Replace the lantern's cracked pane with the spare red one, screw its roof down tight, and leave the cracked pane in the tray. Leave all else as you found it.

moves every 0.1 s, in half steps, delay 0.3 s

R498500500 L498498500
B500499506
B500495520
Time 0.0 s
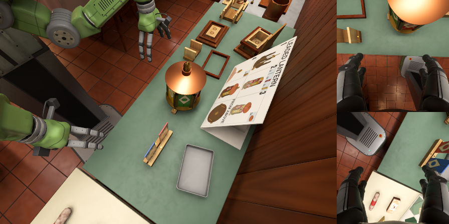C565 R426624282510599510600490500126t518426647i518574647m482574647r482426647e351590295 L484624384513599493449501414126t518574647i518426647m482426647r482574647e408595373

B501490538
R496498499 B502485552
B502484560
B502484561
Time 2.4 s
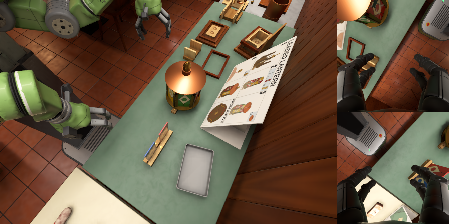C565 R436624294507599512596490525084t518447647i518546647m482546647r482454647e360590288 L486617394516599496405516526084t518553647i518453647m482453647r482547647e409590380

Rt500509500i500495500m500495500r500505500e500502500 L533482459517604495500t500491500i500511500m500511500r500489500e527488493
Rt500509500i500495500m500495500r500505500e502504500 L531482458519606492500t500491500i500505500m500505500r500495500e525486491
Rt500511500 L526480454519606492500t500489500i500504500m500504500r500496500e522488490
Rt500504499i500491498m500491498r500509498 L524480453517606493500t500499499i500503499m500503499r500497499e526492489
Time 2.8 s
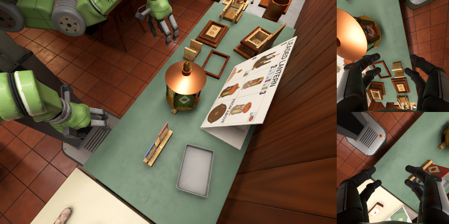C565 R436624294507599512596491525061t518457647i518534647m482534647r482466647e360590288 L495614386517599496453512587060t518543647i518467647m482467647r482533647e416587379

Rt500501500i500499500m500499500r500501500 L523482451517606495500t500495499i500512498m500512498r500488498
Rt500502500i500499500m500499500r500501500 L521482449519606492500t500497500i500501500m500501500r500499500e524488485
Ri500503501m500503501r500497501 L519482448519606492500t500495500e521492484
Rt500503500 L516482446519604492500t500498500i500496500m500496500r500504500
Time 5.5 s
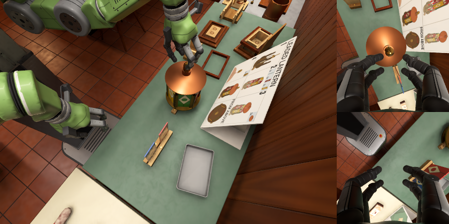C565 R436624294507599512596490526047t518468647i518531647m482531647r482469647e360591288 L510601345521598494568482429042t518529646i518471646m482471646r482529646e431576365

L500520502505500517500t500492498i500512497m500512497r500488497
L502528502506498523500t500498500i500503500m500503500r500497500
L502534502507498525500t500491498i500512497m500512497r500488497
L500532502505500517500t500503501i500495501m500495501r500505501
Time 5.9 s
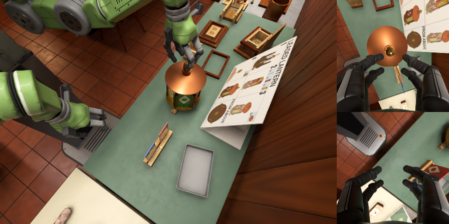C565 R435624294507599512596490525047t518468647i518531647m482531647r482469647e360591288 L510604345514599497569488429036t518526646i518475646m482475646r482525646e433574365

Re502502500 L496530501502500510500t500503501i500495501m500495501r500505501e510494498
L494526501
L496522501500500500500t500498500i500502501m500502501r500498501
L498514500500498500500t500495500
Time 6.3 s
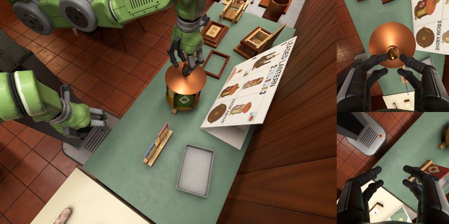C565 R436624294507599512596490525047t518468647i518531647m482531647r482469647e360591288 L510611346500600500570500429032t518525646i518477646m482477646r482523646e438570363

hold
Lt500496500i500505500m500505500r500495500
L498498498500502500500t500495500i500505500m500505500r500495500
Lt500495500i500505500m500505500r500495500
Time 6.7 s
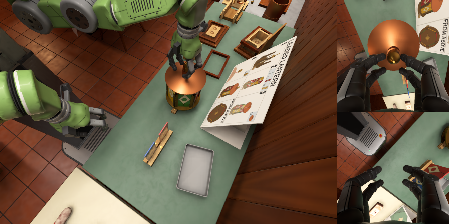C565 R435624294507599512596490525047t518468647i518531647m482531647r482469647e360591288 L510614346499600500571501429028t518522646i518478647m482478647r482522647e438572364

Lt500501500i500500499m500505500r500495500
Lm500505500r500495500
Li500500499m500505500r500495500
Lm500505500r500495500
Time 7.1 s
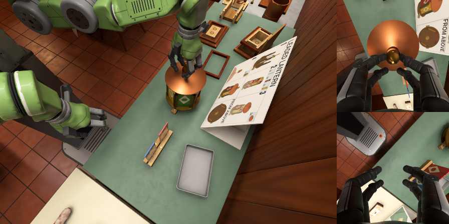C565 R436624294507599512596490525047t518468647i518531647m482531647r482469647e360591288 L510614346499600500570501429024t518520647i518480647m482484647r482516647e438572363

Li500499500m500505500r500495500
L496498501500498498500m500505500r500495500
L496498501500500498500m500505500r500495500
L498498500500502500500m500503500r500497500
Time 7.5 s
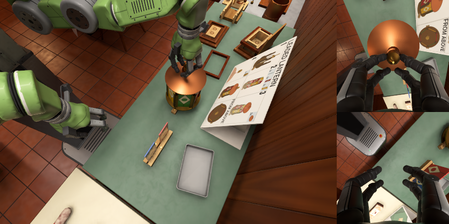C565 R436624294507599512596490526047t518468647i518531647m482531647r482469647e360591288 L510614346499600500570501429026t518521647i518480646m482489647r482511647e438572363

Lt500491497i500511497m500510495r500490495
L498498498500492500500t500483494i500522492m500521488r500479488
L503498495500450500500t500479491i500529487m500527483r500473483
L509498492500406500500e519508492
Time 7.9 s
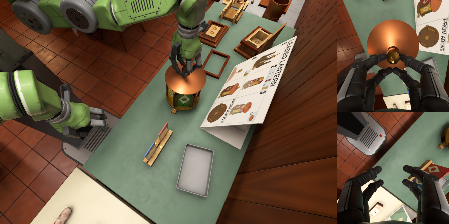C565 R436624294507599512596490525047t518468647i518531647m482531647r482469647e360591288 L510614346500600500570500429024t518520646i518480646m482493647r482507647e438572364

L513498493502386500500t500480491e517502495
Re500494500 L514496497502382498500e517502495
L514496501500382498500e518500497
R496498501 L513496506500382498500e518500501
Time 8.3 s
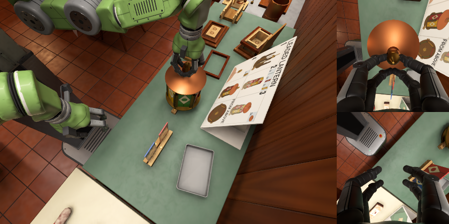C565 R436624294507599512596490525047t518468647i518531647m482531647r482469647e360591288 L513615344499600500597501478020t518519646i518482645m482495645r482505645e441573363

L512496510500382500500e516500501
L510496512500380500500e513498504
L507498515502380500500e509496504
L503496518502380500500e505500505
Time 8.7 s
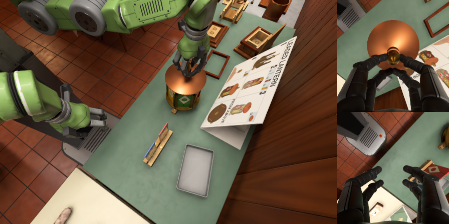C565 R436624294507599512596490526047t518468647i518531647m482531647r482469647e360591288 L516615345500600500580500560020t518518646i518482646m482495645r482505645e444573362

L499496518500382498500e501502508
L495496519500382498500e498502509
L491496518500382500500e495500507
L487496517500380500500e493498507
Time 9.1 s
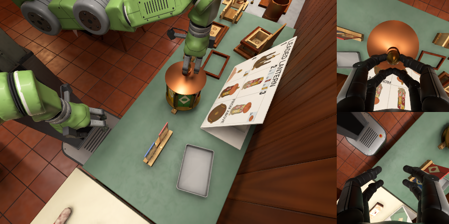C565 R436624294507599512596491526047t518468647i518531647m482531647r482469647e360591288 L518615349500600500505500600020t518518646i518482646m482495645r482505645e445573364

L484496513500380500500e491500506
L482496512500382500500e491502504
L479496508500382500500e489502504
L478496504500382500500e488500502
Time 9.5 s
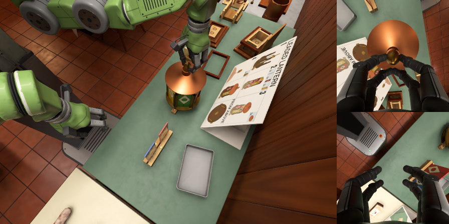C565 R436624294506599512596491525047t518468647i518531647m482531647r482469647e360590288 L517614352500600500426500567020t518518646i518482646m482495645r482505645e443573366

L477496498500380500500e490506500
L479496496500390500500t500485494i500521491m500520489r500480489e489510498
L485496497500430500500t500495499i500508498m500507497r500493497e496508499
L491498498500472500500t500501500i500499500m500499500r500501500e500502498
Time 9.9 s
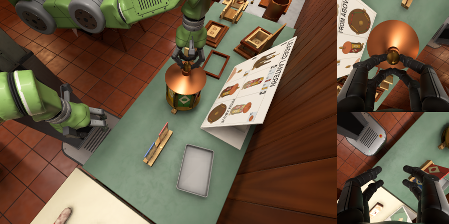C565 R436624294507599512596490525047t518468647i518531647m482531647r482469647e360590288 L513614353500600500401500486020t518518646i518482646m482495645r482505645e440575366

L496498499t500501500i500499500m500499500r500501500e502500500
L498498500500510500500t500502500i500499500m500499500r500501500e504498499
L504498501500552500500t500502500i500499500m500498500r500502500
L511498502500596502500t500506500i500495500m500493500r500507500
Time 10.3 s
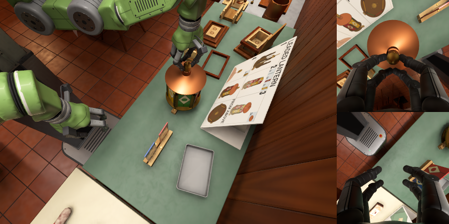C565 R436624294507599512596490526047t518468647i518531647m482531647r482469647e360590288 L512614353500600500410500455024t518520646i518480646m482493646r482507646e439576366

L514498501500618502500t500506500i500492500m500485500r500515500
L516498497500620500500t500504500i500492500m500485501r500515501
L515498491500620500500t501500500i500497500m500489501r500511501
L512498488500620500500t500499500i500501500
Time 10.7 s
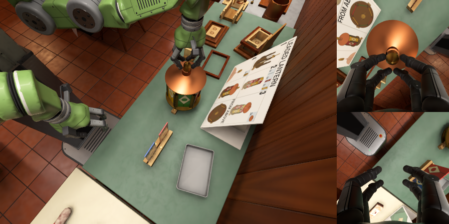C565 R436624294507599512596490525047t518468647i518531647m482531647r482469647e360590288 L514614353499600501401499513034t518525646i518475646m482487646r482513646e441572366

L510498486498622500500i500504500m500497500r500503500
L505498485498620500500e509490494
L501496484500620498500e507500493
L499496482500620498500e504502491
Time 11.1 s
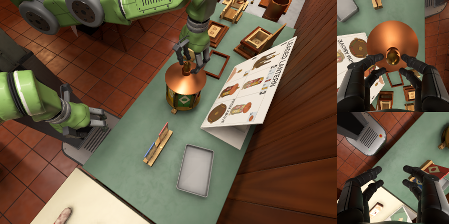C565 R436624294507599512596490525047t518468647i518531647m482531647r482469647e360590288 L517614351499600501448499585037t518525646i518473646m482476647r482524647e443567365

L494498481500620500500e502498491
L490498481500620500500e499500492
L487498484500622500500e495502493
L483498487500622500500t500498500i500502500m500503500r500497500e491502496
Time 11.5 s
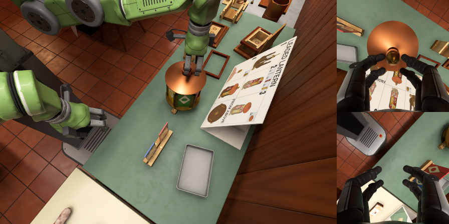C565 R435624294507599512596491526047t518468647i518531647m482531647r482469647e360591288 L518614347500600500533500594035t518525646i518475646m482475647r482525647e444567364

L480498492500620500500t500496500i500505500m500505500r500495500e489502498
L479500496500620500500t500496500m500505500r500495500e487504498
L480498500500620500500t500496500i500505500m500505500r500495500e488504500
L480498502500620502500t500496500i500505500m500505500r500495500e488504502
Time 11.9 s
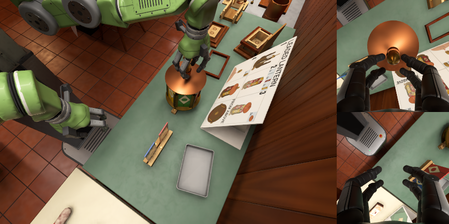C565 R436624294507599512596490525047t518468647i518531647m482531647r482469647e360590288 L515614345500600500594500533031t518524646i518477646m482477647r482523647e441567363

L481498506500622502500t500501500i500505500m500505500r500495500e489506504
L481498510500620500500t500501500i500501500m500505500r500495500e489506504
L484498513500620500500m500505500r500495500e489504506
L489498516500620500500i500500499m500505500r500495500e493504507
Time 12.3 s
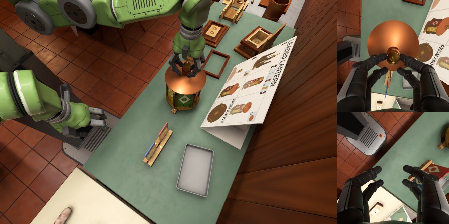C565 R436624294507599512596490525047t518468647i518531647m482531647r482469647e360590288 L511614345500600501585501447024t518521647i518481647m482483647r482517647e438568363

L493500518500620502500m500505500r500495500e497504507
L497498517500614502500m500505500r500495500e499498506
L498498511500572500500m500505500r500495500
L496498503500526500500m500505500r500495500
